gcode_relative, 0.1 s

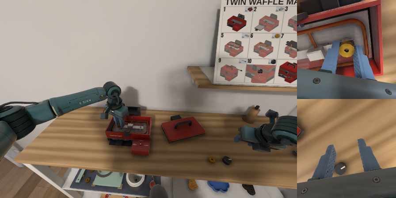R 427 -376 101, 45 -11 -89, -27 -96 -1, 40. L 513 189 69, 0 -1 -100, 46 89 -1, 25. Base. Head 4 36. Camera 117 7 523, 81 6 -58, 7 -100 0

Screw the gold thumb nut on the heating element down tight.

T2 G91 G1 X0.0 Y0.0 Z0.0 A0.0 B0.0 C0.0 S40.4
